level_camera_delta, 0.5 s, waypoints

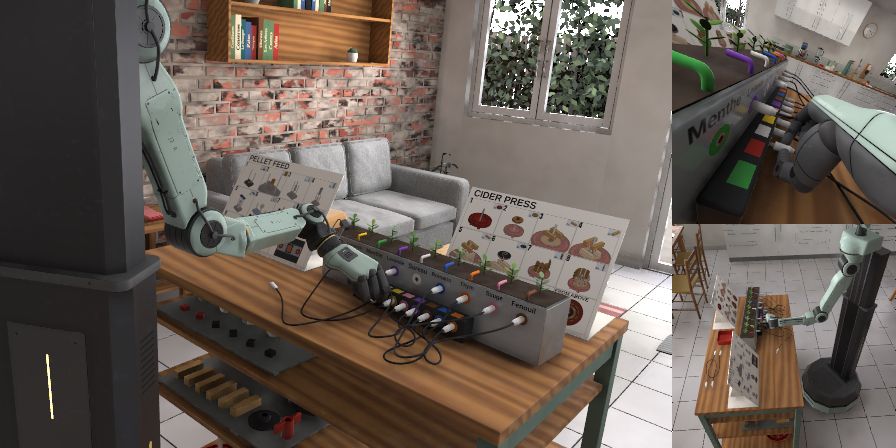R 129 590 1380, 39 92 2, 61 -25 -75, 0, tips 21 42 129, 24 67 131, 8 54 75, -13 52 67. Base. Camera 1468, 2 28 96, 100 -5 0

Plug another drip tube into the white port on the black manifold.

R506500507500507500501t504521489i504481488m500500499r500500500 B500500500
